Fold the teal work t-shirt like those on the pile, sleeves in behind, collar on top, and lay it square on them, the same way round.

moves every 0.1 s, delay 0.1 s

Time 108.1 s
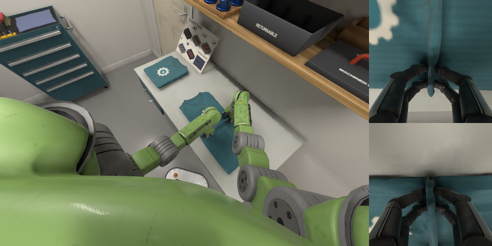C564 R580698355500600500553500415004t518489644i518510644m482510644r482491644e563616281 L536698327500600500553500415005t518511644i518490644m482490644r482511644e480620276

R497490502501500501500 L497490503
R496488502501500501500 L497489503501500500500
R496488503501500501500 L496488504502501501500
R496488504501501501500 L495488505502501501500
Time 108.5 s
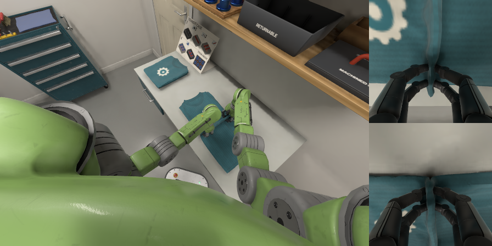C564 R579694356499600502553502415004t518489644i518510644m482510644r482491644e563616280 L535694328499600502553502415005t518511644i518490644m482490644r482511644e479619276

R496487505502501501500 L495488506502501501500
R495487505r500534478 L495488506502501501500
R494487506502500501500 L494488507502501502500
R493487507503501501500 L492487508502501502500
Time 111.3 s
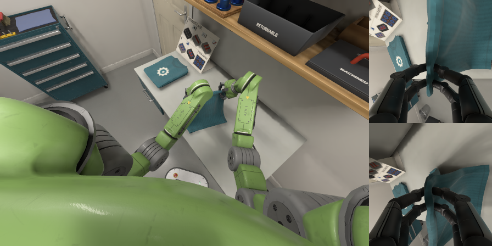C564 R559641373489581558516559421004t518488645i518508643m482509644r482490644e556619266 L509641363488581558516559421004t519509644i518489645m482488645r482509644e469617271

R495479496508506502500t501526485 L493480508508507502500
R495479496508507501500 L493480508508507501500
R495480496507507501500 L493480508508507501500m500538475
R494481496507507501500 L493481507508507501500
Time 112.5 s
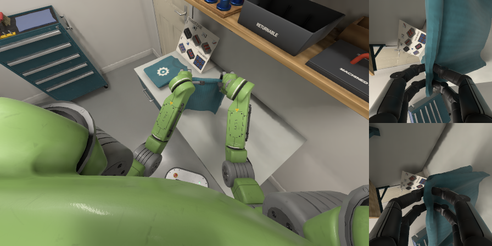C564 R554617369509558581494581442003t517488645i518507642m482509644r482490645e551623255 L502617375508558581494581442004t519509643i518489646m482488646r482508643e463620267

R496486495506506499500 L497485505506506499500
R496486495505506500500 L498487504506506500500
R496487495505506500500 L498488504505506500500
R496488495505505499500 L498488504505505499500
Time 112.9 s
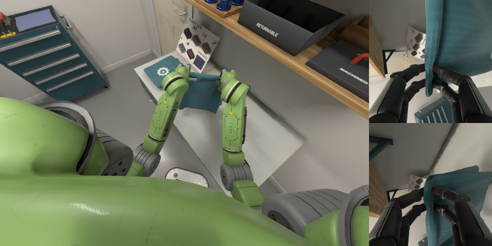C564 R552611368516552584490585449003t517488645i518507642m482509644r482490645e549624253 L502611377516552584490586449004t519508643i518489646m482488646r482508643e462620267

R497488495505505499500 L498488503505505499500
R497489495504505499500 L499489502504505499500
R497491495503504499500 L499490502503504499500
R497492496503503499500 L499491502503503499500
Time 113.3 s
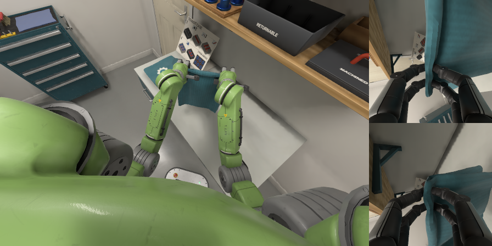C564 R551607366523547585488588455003t517488645i518507642m482509644r482490645e547624252 L501606379523547585488588455004t519508643i518488646m482488646r482508643e461620267

R499494497502502500500 L499495500502502500500
L500498499r500467479
Rr500536476
hold
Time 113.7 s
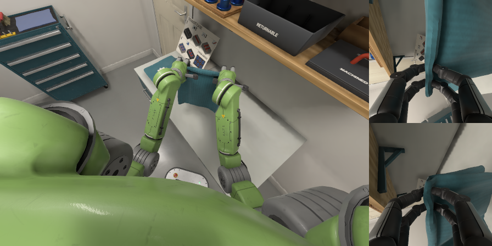C564 R551605366524546586488589456003t517488645i518507642m482509644r482490645e547624252 L501605380524545586488589456004t519508643i518488646m482488646r482508643e461620267

hold
hold
hold
hold
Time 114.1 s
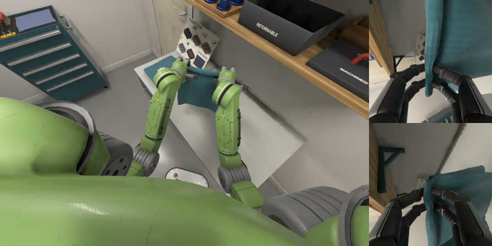C564 R551605366524546586488589456003t517488645i518507642m482509644r482490645e547624252 L501605380524545586488589456004t519508643i518488646m482488646r482508643e461620267

hold
B501502499
B502506497
B503511495
B504516493
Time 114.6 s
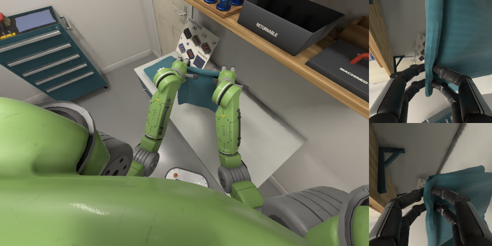C564 R550605366524546586487589456003t517488645i518507642m482509644r482490645e546624253 L501605380524545586488589456004t519508643i518488646m482488646r482508643e460620267

B505521492
B506525490
B507528488
B508532486
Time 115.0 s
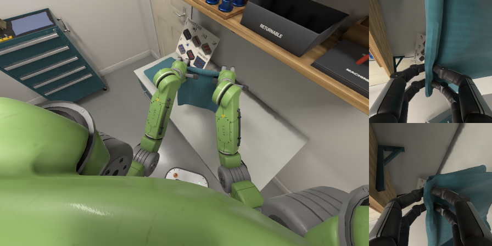C564 R550605366524546586488589456003t517488645i518507642m482509644r482490645e547624252 L501605380524545586488589456004t519508643i518489646m482488646r482508643e461620267

B510537484
B511540482
B512543481
B512547479
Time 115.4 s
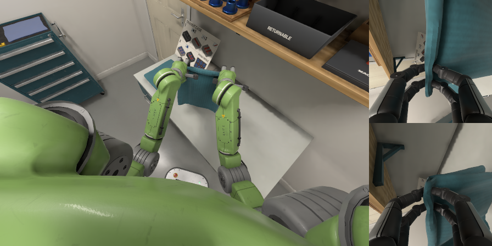C564 R550605366524546586488589456003t517488645i518507642m482509644r482490645e545624253 L501605380524545586488589456004t519508643i518489646m482488646r482508643e459620269

B513551478
B514553477
L498499499 B516556476
B516558474
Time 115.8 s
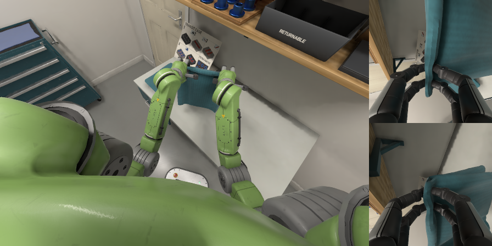C564 R551605366524546586488589456003t517488645i518507642m482509644r482490645e544624254 L501605380524545586488589456004t519508643i518489645m482488646r482508643e459620269

B517560473
B517562473
B518564473
B518565472
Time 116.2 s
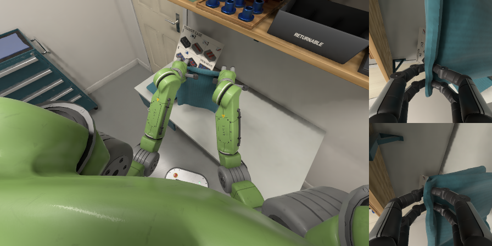C564 R550605366524546586488589456003t517488645i518507642m482509644r482490645e544624254 L501605380524545586488589456004t519508643i518489645m482488646r482508643e458620269

B518566471
B518566471
B518567471
B519567471
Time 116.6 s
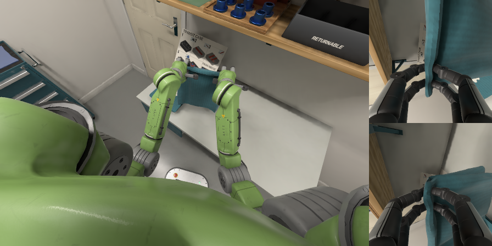C564 R551605366524546586488589456003t517488645i518507642m482509644r482490644e547624252 L501605380524545586488589456004t519508643i518489645m482488646r482508643e461620267

B519567470
B518566471
B518565472
B518564472
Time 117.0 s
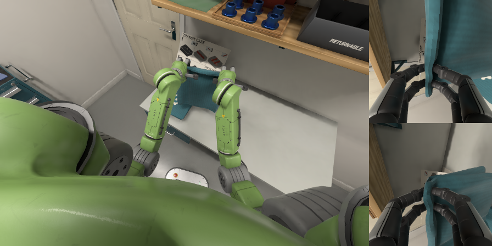C564 R551605366524546586488589456003t517488645i518507642m482509644r482490644e545624253 L501605380524545586488589456004t519508643i518489645m482488646r482508643e459620269

B517562472
B516560473
B516558475
B516557476
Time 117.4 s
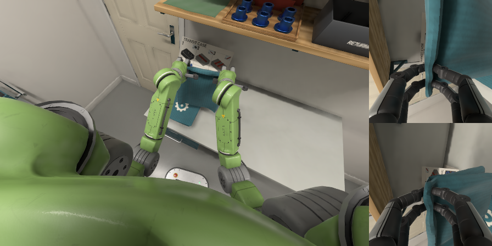C564 R551605366524546586488589456003t517488645i518507642m482509644r482490644e545624253 L501605380524545586488589456003t519508643i518489645m482488646r482508643e459620269

B514554477
B513551478
B513547479
B512544480
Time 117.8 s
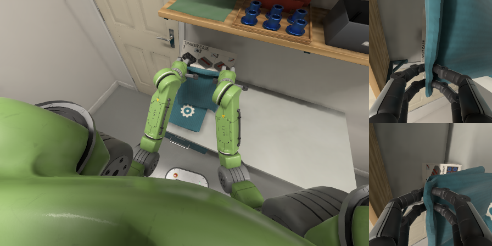C564 R551605366524546586488589456003t517488645i518507642m482509644r482490644e546624253 L501605380524545586488589456003t519508643i518489645m482488646r482508643e460620268

B511541482
B510537484
B509533486
B507529487
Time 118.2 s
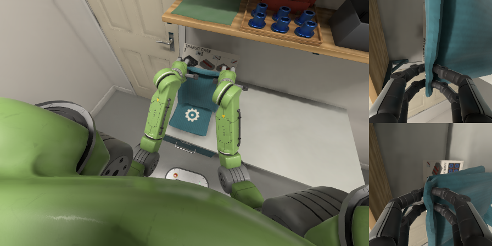C564 R551605365524546586488589456003t517488645i518507642m482509644r482490644e548624252 L501605380524545586488589456003t519508643i518489645m482488646r482508643e462620267

B506525489
B506521491
B505517493
B503512495
